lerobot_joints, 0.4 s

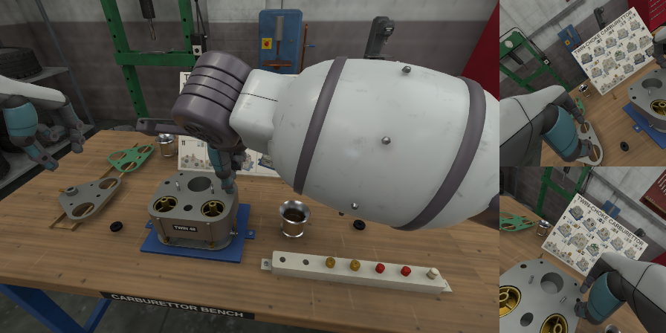R joints 129 38 -85 113 59 -84 73, 760 -41 969, 4 0 -100, 100 4 4, 10, tips 21 37 153, 23 79 155, 8 55 91. L joints 128 65 -72 120 72 -85 52, 702 280 1044, 0 1 -100, -100 2 0, 23, tips 21 -28 154, 23 -88 155, 8 -54 93. Torso joints 302. Camera 385 -147 1284, 80 14 -59, 16 -99 -1
{"right_j1.pos": 129.3, "right_j2.pos": 38.5, "right_j3.pos": -85.1, "right_j4.pos": 113.2, "right_j5.pos": 58.5, "right_j6.pos": -84.0, "right_j7.pos": 73.0, "right_grip.pos": 8, "right_thumb_x.pos": 21.3, "right_thumb_y.pos": 37.1, "right_thumb_z.pos": 152.8, "right_index_x.pos": 23.5, "right_index_y.pos": 79.3, "right_index_z.pos": 154.6, "right_middle_x.pos": 8.1, "right_middle_y.pos": 55.4, "right_middle_z.pos": 90.7, "left_j1.pos": 127.7, "left_j2.pos": 65.3, "left_j3.pos": -71.9, "left_j4.pos": 119.7, "left_j5.pos": 71.6, "left_j6.pos": -84.9, "left_j7.pos": 51.5, "left_grip.pos": 19, "left_thumb_x.pos": 21.3, "left_thumb_y.pos": -28.0, "left_thumb_z.pos": 153.5, "left_index_x.pos": 22.6, "left_index_y.pos": -87.9, "left_index_z.pos": 155.2, "left_middle_x.pos": 8.3, "left_middle_y.pos": -54.3, "left_middle_z.pos": 93.4, "t1.pos": 301.6}

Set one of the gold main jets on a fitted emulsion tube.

{"right_j1.pos": 133.0, "right_j2.pos": 39.7, "right_j3.pos": -84.3, "right_j4.pos": 114.3, "right_j5.pos": 61.6, "right_j6.pos": -87.4, "right_j7.pos": 74.8, "right_grip.pos": 10, "right_thumb_x.pos": 21.8, "right_thumb_y.pos": 35.5, "right_thumb_z.pos": 152.7, "right_index_x.pos": 23.4, "right_index_y.pos": 80.5, "right_index_z.pos": 154.6, "right_middle_x.pos": 8.2, "right_middle_y.pos": 54.9, "right_middle_z.pos": 92.0, "left_j1.pos": 128.0, "left_j2.pos": 65.2, "left_j3.pos": -71.8, "left_j4.pos": 119.7, "left_j5.pos": 71.8, "left_j6.pos": -85.1, "left_j7.pos": 51.5, "left_grip.pos": 19, "left_thumb_x.pos": 21.4, "left_thumb_y.pos": -27.7, "left_thumb_z.pos": 153.5, "left_index_x.pos": 22.5, "left_index_y.pos": -88.1, "left_index_z.pos": 155.1, "left_middle_x.pos": 8.2, "left_middle_y.pos": -54.1, "left_middle_z.pos": 93.3, "t1.pos": 299.7}
